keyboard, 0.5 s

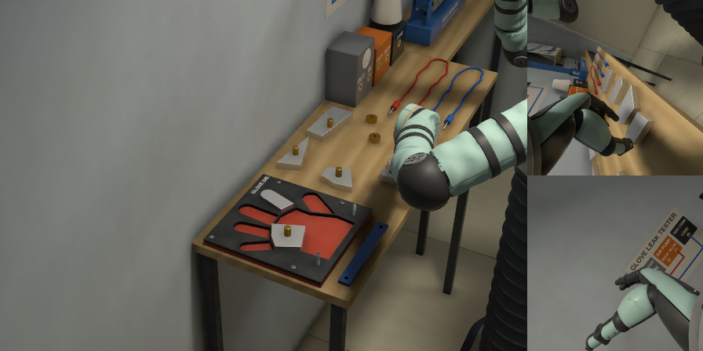R 293 614 1604, -90 -17 -41, -42 5 91, 81, tips 13 -10 103, 18 89 104, 3 89 105. L 268 1045 1421, -36 92 16, -42 0 -91, 21, tips 13 -16 105, 13 -63 105, 6 -36 62. Base. Camera 1096, -1 60 80, 100 2 0

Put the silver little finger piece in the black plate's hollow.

L> f9
